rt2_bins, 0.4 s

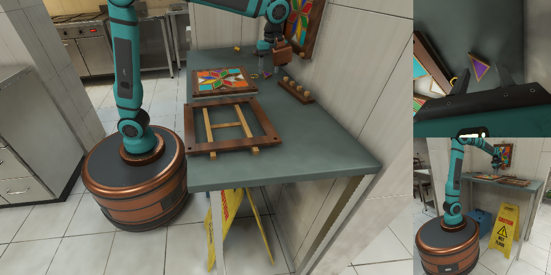R 727 -85 888, 0 0 -100, 100 -9 0, 57. Camera 396 -921 1232, 4 78 -63, 99 -10 -6

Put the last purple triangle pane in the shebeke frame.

0 128 128 126 128 128 128 124
